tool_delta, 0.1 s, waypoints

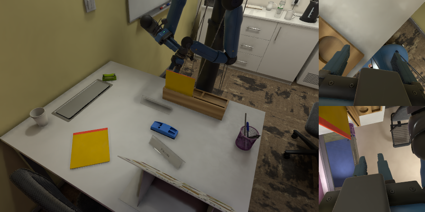R 114 509 1031, 78 47 -42, 48 0 88, 27. L 114 737 1132, -34 94 -3, -9 0 100, 94. Base. Camera 1144, 2 68 73, 100 -3 0

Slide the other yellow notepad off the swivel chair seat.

R500500500500499500500 L500500500500500500500 B505499490
